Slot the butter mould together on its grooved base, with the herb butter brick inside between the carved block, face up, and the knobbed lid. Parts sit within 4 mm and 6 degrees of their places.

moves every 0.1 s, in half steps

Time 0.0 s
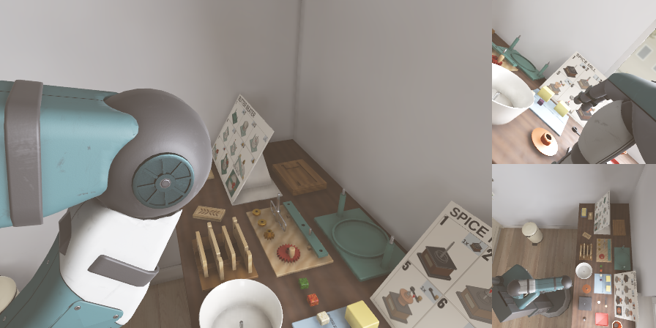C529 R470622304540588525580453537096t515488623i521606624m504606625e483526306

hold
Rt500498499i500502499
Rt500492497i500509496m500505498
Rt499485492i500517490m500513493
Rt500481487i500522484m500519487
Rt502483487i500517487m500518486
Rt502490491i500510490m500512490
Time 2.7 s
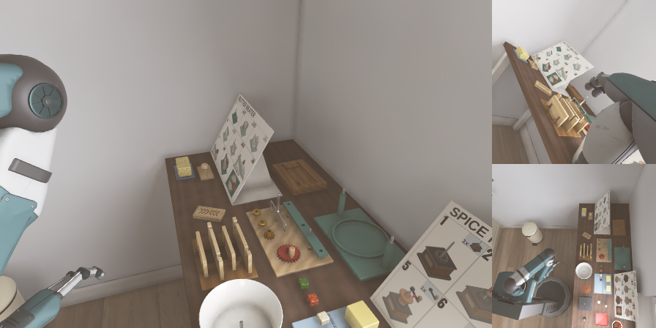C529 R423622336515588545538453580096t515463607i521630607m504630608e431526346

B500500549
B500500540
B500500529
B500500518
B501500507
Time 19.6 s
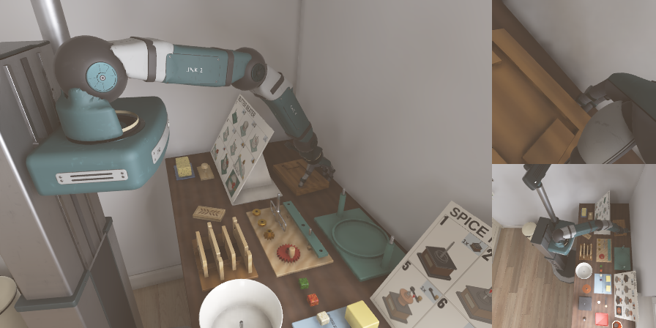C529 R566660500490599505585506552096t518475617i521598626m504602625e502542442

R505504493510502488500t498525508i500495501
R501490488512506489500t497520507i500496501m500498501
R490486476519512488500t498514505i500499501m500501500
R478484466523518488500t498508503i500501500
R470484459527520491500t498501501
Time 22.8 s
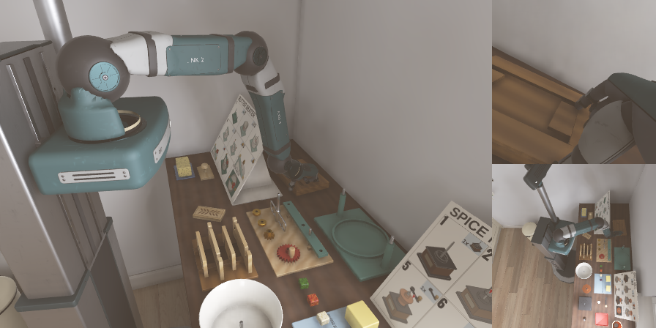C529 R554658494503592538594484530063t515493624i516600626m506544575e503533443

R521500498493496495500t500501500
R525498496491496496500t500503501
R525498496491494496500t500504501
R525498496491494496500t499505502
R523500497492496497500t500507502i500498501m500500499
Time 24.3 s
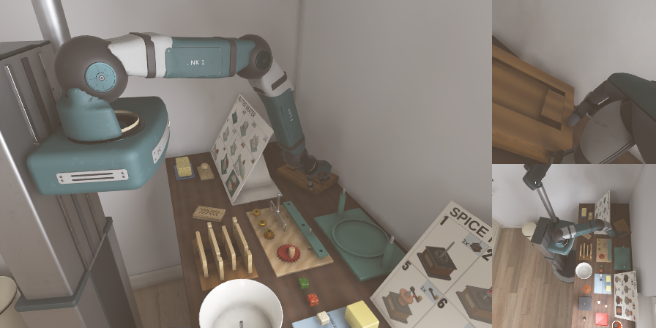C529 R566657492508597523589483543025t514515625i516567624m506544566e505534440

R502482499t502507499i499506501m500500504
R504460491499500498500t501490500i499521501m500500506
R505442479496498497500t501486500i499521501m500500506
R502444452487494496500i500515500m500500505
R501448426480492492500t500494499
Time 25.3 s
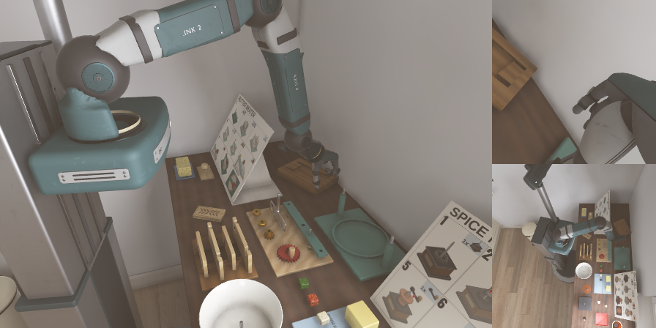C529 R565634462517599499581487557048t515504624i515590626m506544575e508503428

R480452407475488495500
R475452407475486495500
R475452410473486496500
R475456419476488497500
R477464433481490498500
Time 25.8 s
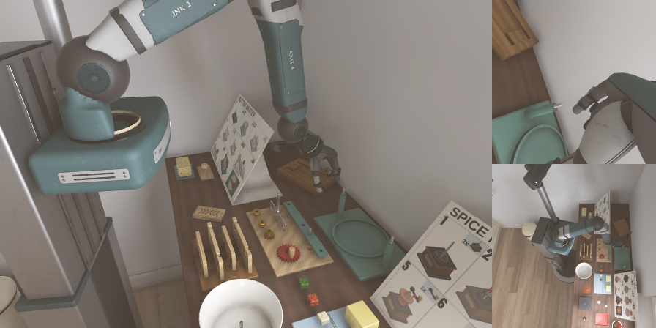C529 R559621439523595480573496568048t515504624i515590626m506544575e506487417

R486478458488494499500
hold
R500500496498498501500
hold
R501500497500500500500
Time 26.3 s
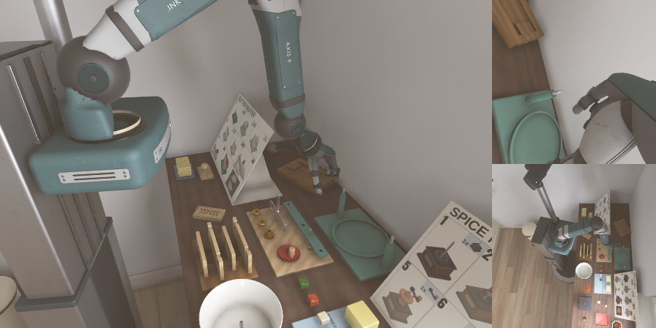C529 R557619433524594476571500571048t515504624i515590626m506544575e504483415

B496500504
R500500500 B487500511
B475500522
R494496501 B464499531
B455498541
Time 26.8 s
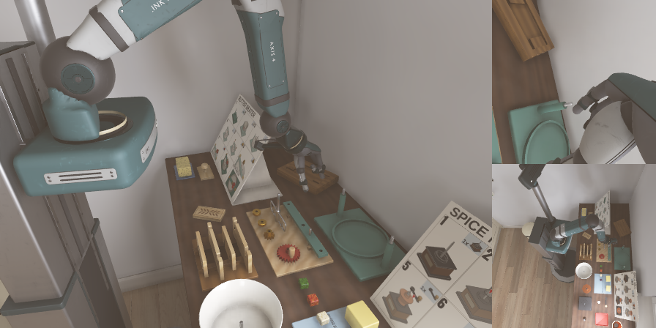C529 R545619440525594477567500575048t515504624i515590626m506544575e493483418

B448498546
R498500501 B440497551
B435497556
B432496559
B432496559
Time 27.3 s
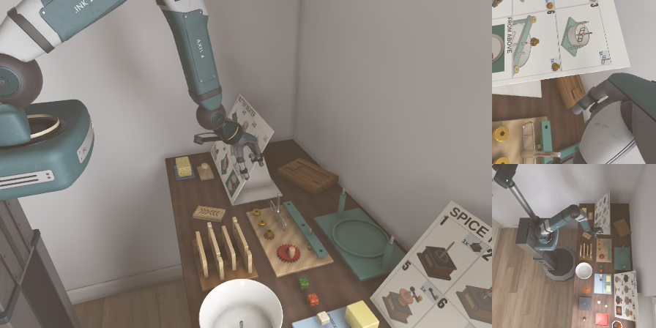C529 R501618458529594483551500586048t515504624i515590626m506544575e455483426

B433496558
B436497554
B441497550
B448498546
B456498538
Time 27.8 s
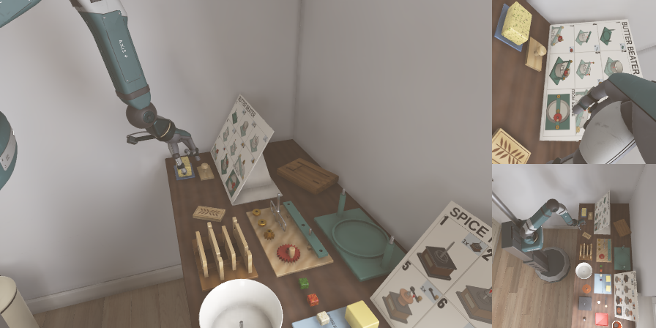C529 R454618466532594489533500595048t515504624i515590626m506544575e415483426

R504502500 B466499529
B476499520
B488499510
R503502501
hold
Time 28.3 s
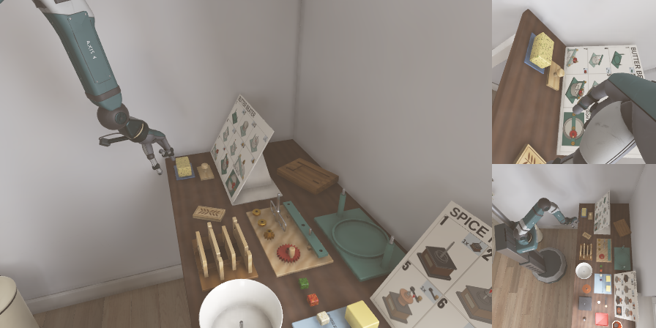C529 R438618466533594491527500596048t515504624i515590626m506544575e402483423

hold
hold
hold
hold
hold
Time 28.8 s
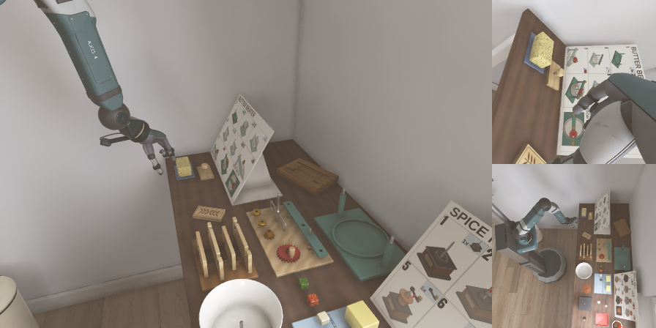C529 R438619466533594491527500596048t515504624i515590626m506544575e402483423

hold
R504504498 B500500500
R525524496500504500500
R553548494500510500500
R572566491500512500500
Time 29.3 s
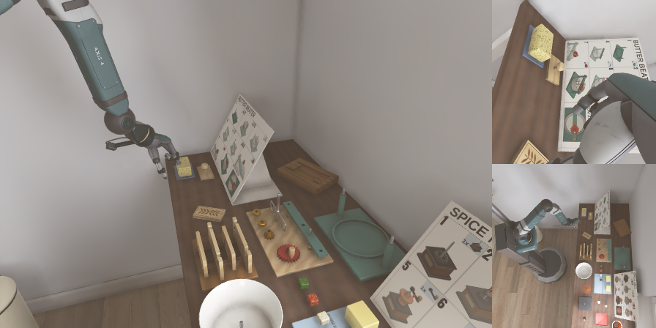C529 R444624465533594490530500595048t515504624i515590626m506544575e405488424

R578574490500514500500
R580576489500514500500
R579574487500512500500
R568562488501510497500
R552546492501508497500
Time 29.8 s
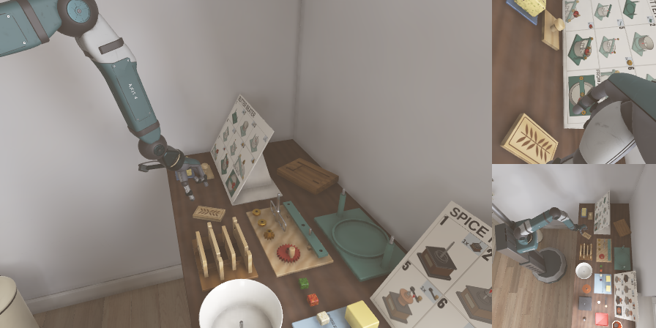C529 R463643462531594486541501591048t515504624i515590626m506544575e417508423

R529524495
hold
hold
R500500500500500500500
hold
R500504500499498498500
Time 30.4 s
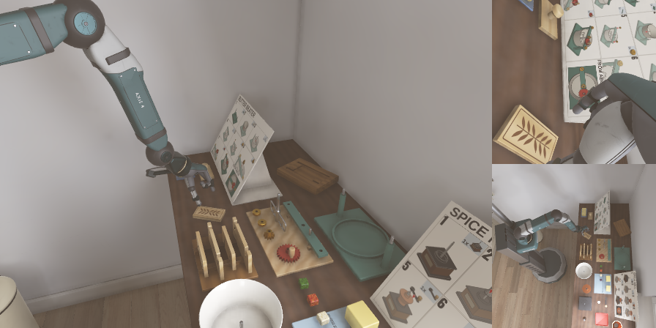C529 R467646462531594485542500591048t515504624i515590626m506544575e419512423

R499520498496492493500
R501542497495484485500
R504556498494478479500
R504562498493478477500
R502558499494484483500
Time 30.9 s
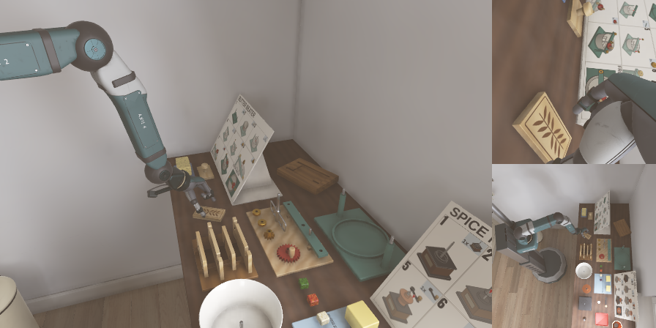C529 R468658461547587486528500596048t515504624i515590626m506544575e420524424

R499548498497492490500
R500528500500496496500
hold
hold
Rt500507501i500496500
hold
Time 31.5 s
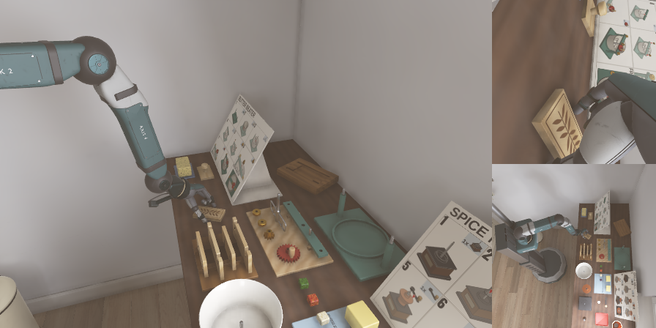C529 R469663461550585487525500597047t515505624i515590626m506544575e420531424

hold
Rt501503500i500496500
Ri500496500
Ri500496500
Rt501497500i500496500
Ri500496500
Ri501495500
R499500498501502502500i501495500
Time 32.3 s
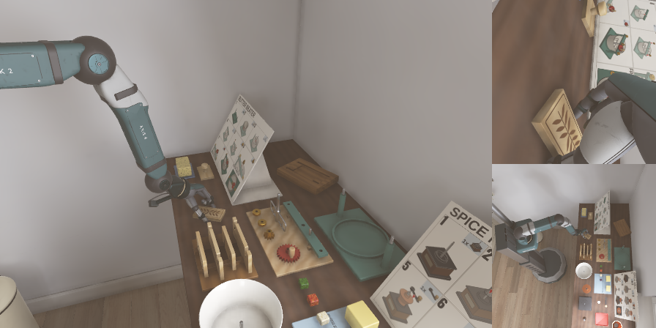C529 R468663461550585487525500597040t514507625i515580626m506544575e420531424

R502500499503508510500i501495500
R504500500505516518500i500495500
R504500500507524523500i500495500
R506500499510526524500i500495500
R506500499510528524500i501494500
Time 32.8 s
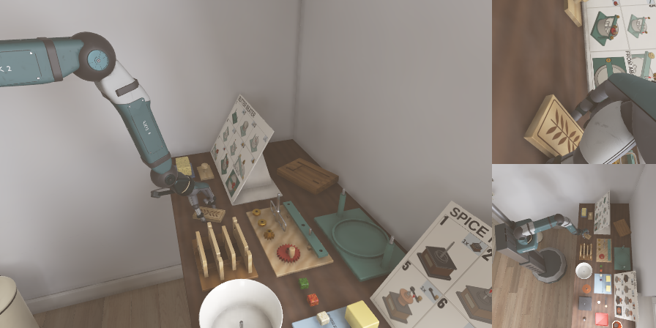C529 R469663462532594486542499591038t514506625i515575626m506544575e421529423

R505500497512530523500i501494500
R507502496514530522500i500498500
R507502496513530521500t500505500i500496499m500500499
R507502496513530521500t500508500i500494499m500500497
R504502496513530518500
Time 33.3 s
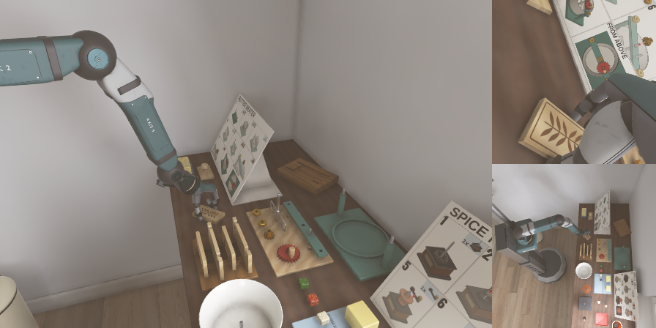C529 R469663462511599491565500576036t515507625i515573625m506544573e422528422

R504502496512524514500t501508500i501494499m500500497
R504502496509518509500m500500497
Ri501493499m500500497
Rm500500497
hold
Rt500507500m500500497
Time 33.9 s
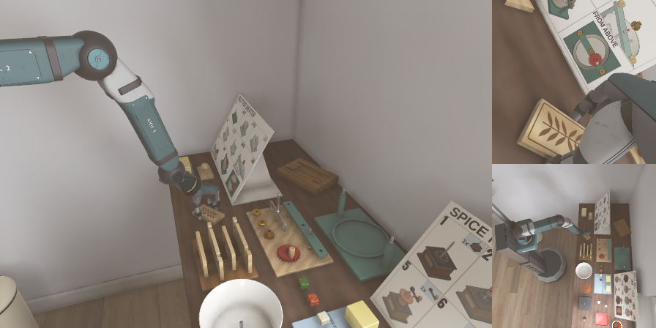C529 R469663461505600496573499568036t515507625i516573625m506544568e423528421

R502502499501502502500t500509500i500492499m500500497
R501502497505510506500t501512499i501489498m500500497
R503502496509518509500t501513499m500501498
R503500496512524510500i501488498m500501498
R503494496512522510500
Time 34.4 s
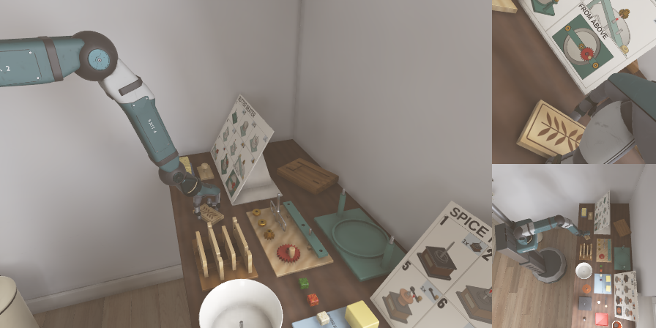C529 R469663461498600503582500558036t515508624i515573625m506545564e423528420

R502478499506510504500
R500458500499496498500
R499436503493488495500
R499418503491486496500
R500404500
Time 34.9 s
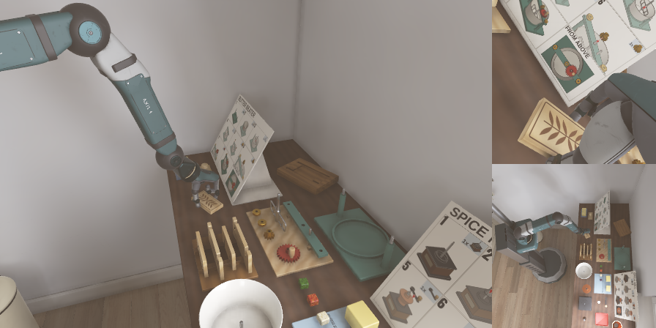C529 R469647461500600500579500561035t515508624i515573625m506545563e422516420

R500396500497496499500
R500394500
R501394502
R500394500
R500392500
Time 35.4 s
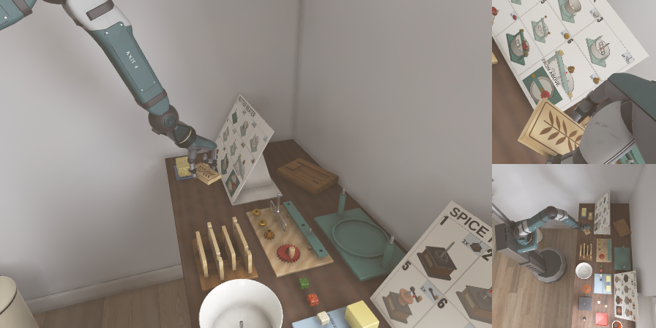C529 R469619461501600500578500562035t515508624i515573625m506545563e416492415

R500394500
R501394502
R501394502
R500398500
R500414500
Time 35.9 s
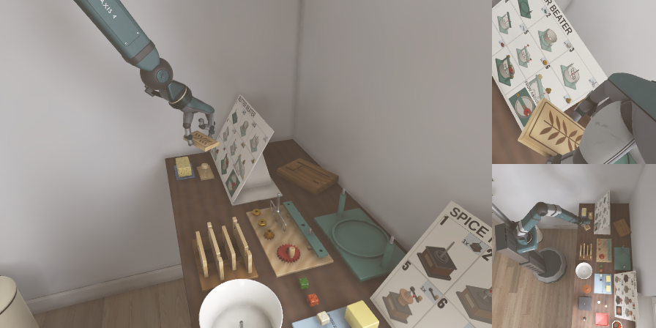C529 R469590461501600500578500562035t515508624i515573625m506545563e404470406

R500436500
R500466500
hold
hold
hold
B502500500
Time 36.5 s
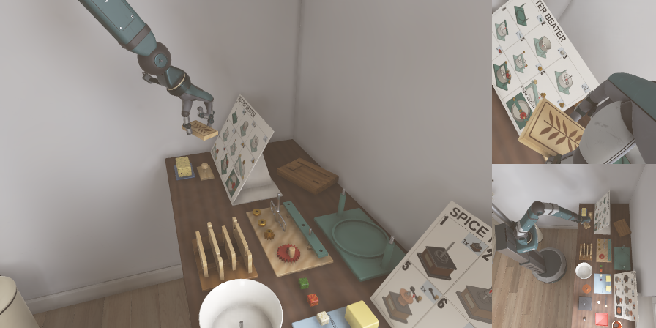C529 R469586461500600499578500562035t515508624i515573625m506545563e402467404

B509500500
B518500500
B528500500
B537500500
B546500501
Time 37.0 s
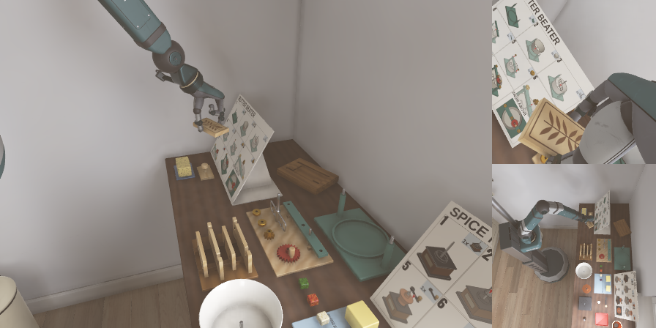C529 R478586467500600499579500562035t515508624i515573625m506545563e412467411

B553500501
B560500500
B564500499
Rt499512499m500500499 B568500499
B569500500
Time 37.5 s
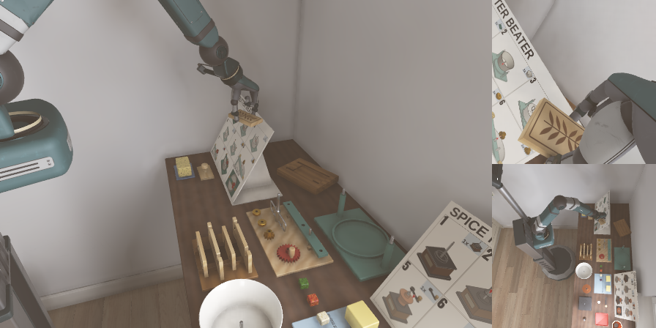C529 R505586485500600499579500562035t515508624i515573625m506545563e438467429

B571500500
B570500499
B568500499
B564500499
B559500499
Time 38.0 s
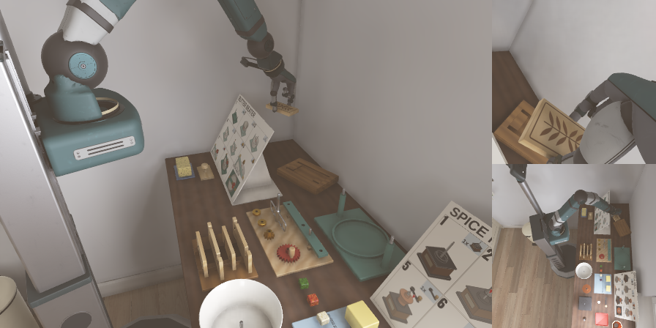C529 R535586505500600499579500562035t514508624i515573625m506545562e468467449

B553500499
B546500500
B538500500
B528500500
B518500500
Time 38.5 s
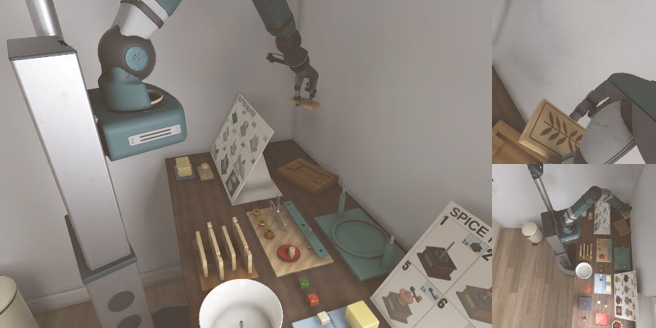C529 R554586518500600499579500562035t514508624i515573625m506545562e487467462

B508500500
Rt501512500i501487498
hold
hold
hold
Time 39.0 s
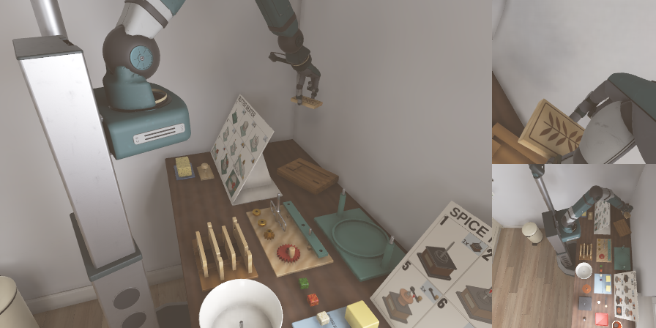C529 R556586519500600499579500562036t514508624i514572626m506545562e489467463

hold
hold
R504532498500502500500
R507568496501504502500
R510594497503506501500
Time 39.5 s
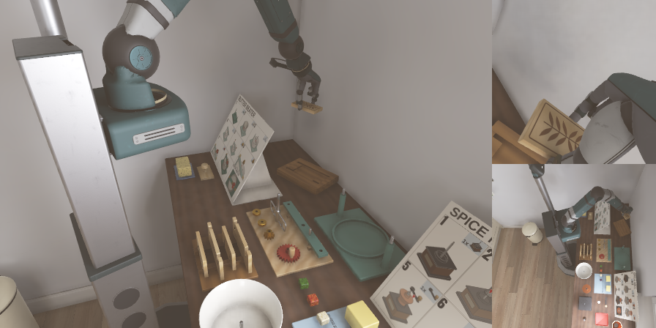C529 R556593518500600500580501561036t514508624i514572626m506545562e492471465

R510600497503506501500
R509602495503506501500
R510604493503506501500
R511606495503506501500
R511604495503506501500
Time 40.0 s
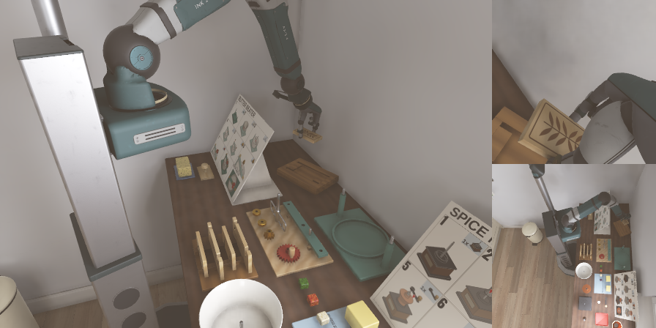C529 R559620518498600502583501556036t514508624i514572626m506545562e503491472

R511604495503506501500
R511600495503506501500
R509582495
R504562496502504499500
R503532496
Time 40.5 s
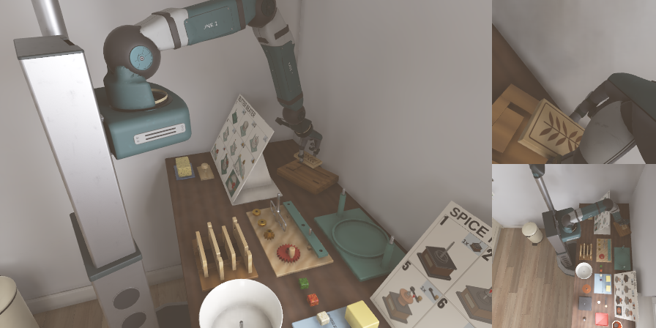C529 R561644517497600504585501553036t514508624i514572626m506545562e510511475

hold
R500500500
hold
R500500500500500500500
hold
R500512500
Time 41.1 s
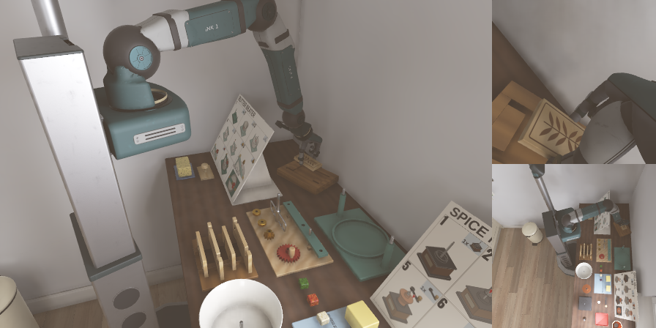C529 R561645517497600504585500552036t514508624i514572626m506545562e510513475

R501536502502500499500
R502550504
R502544504
R502528499
hold
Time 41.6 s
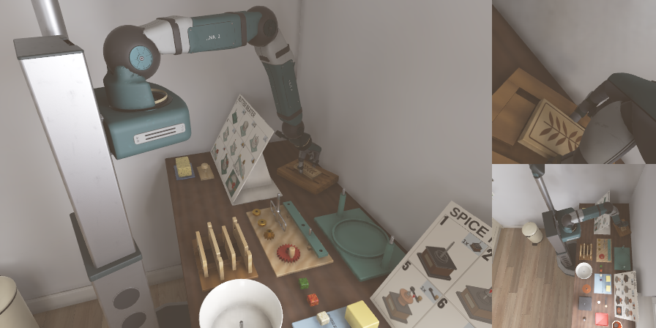C529 R562655517498600505585500552036t514508624i514572626m506545562e511522476

R503502496
R504500496
R503506496500500500500
R500512500
R498512501
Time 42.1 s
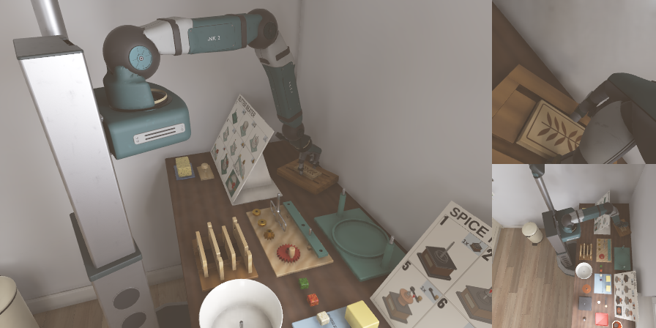C529 R562657517498600505585499552036t515507624i515572626m506545562e511523476

hold
hold
hold
Rt500506500i501494499
R500498500t500499500i500499500
Rt500498500i500502500
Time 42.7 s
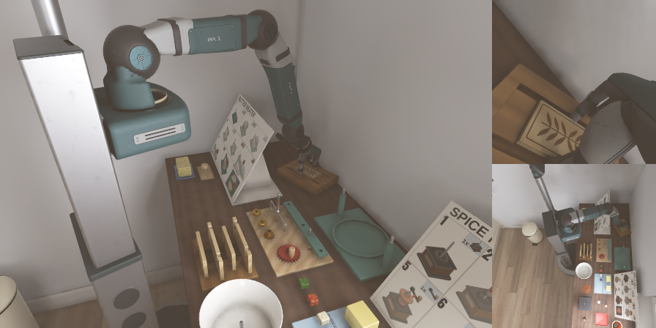C529 R562657517498600505585499552037t515507624i515573626m506545562e511524476

R500494500t500496500i500504500
R500482500t500492500i500514500m500499503
R499466498t500498500i500509500m500499505
R499444498504506500500t500491499i500514499m500499507
R499424498510512502500t500497500m500500506
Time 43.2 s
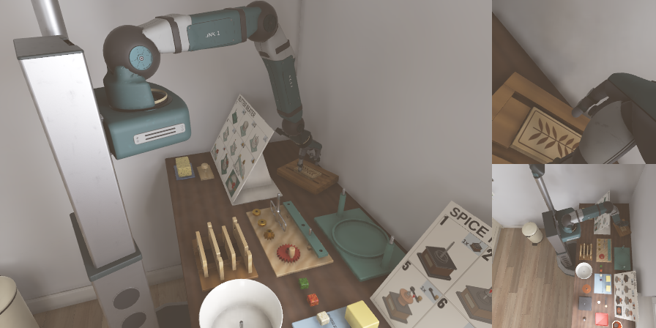C529 R562650517498600506586499551048t515501624i515586626m506544567e511517475

R501406497516520505500t500501500i500506500m500500506
R501394497520526508500
R500388496521528507500i501500500m500500503
R500388496523528506500
R500388496524530508500
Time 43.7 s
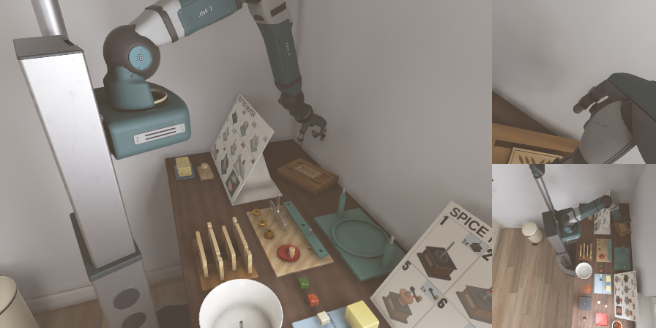C529 R562622517497597525596496529051t515502624i515592625m506544574e506493470

R500388496524528508500
R500390496524528508500
R498392496524526508500
R498404496521522507500
R499424498516518505500
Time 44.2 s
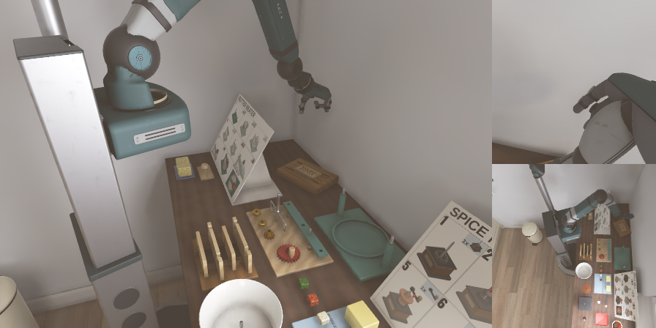C529 R562593516500589546600498504051t515502624i515592625m506544574e495473462

R500458500511510504500
hold
hold
R500500500
hold
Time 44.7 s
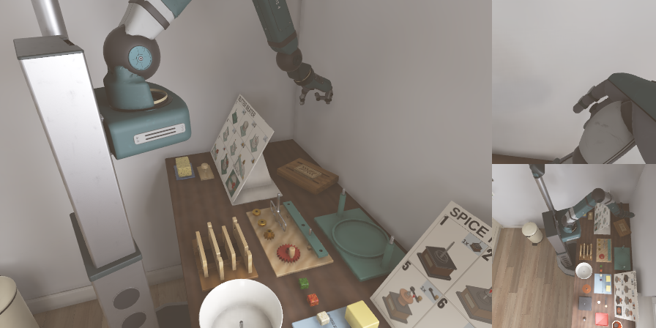C529 R562587516500586550600500499051t515502624i515592625m506544574e493470461

B494500502
B484500505
B473500508
B463500510
R497498499500500500500 B453499513
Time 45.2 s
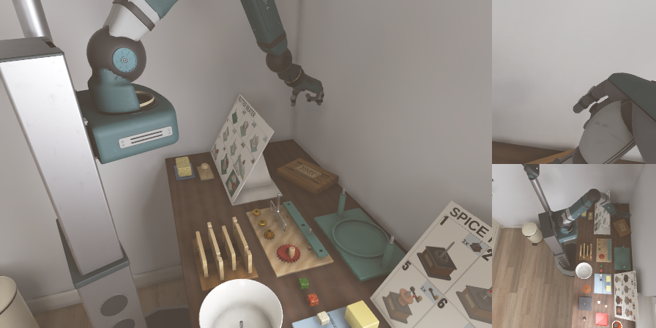C529 R551587513499586550600500501051t515502624i515592625m506544574e484470456

B445499516
B439499517
B434499518
B432499519
B432499519
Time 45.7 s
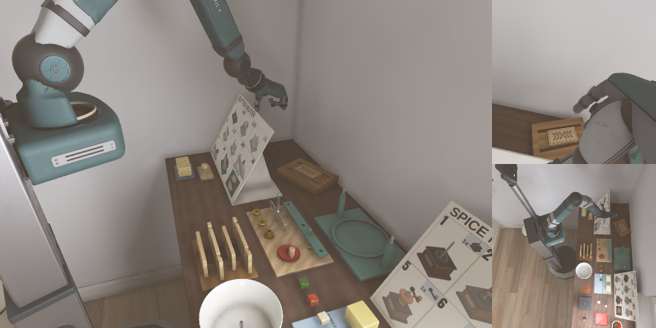C529 R519587502496587550600500508051t515502624i515592625m506544574e455470440

B433499519
B437499518
R502500499 B443499516
B450499514
B459499511
